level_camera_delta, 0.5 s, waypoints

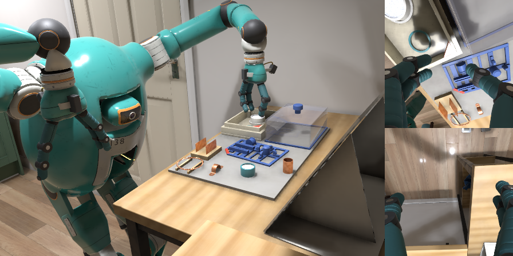R -261 276 617, 0 100 0, 57 0 82, 126, tips 0 -75 146, 12 74 147, -12 74 147. L 171 327 997, 0 100 0, 43 0 -90, 48, tips 0 33 145, 12 -32 147, -12 -32 146. Base. Camera 437, -3 35 94, 100 8 0

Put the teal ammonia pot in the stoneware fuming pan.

R500500500500500500500 L454535320500501501501t500500500i500501500m500500500
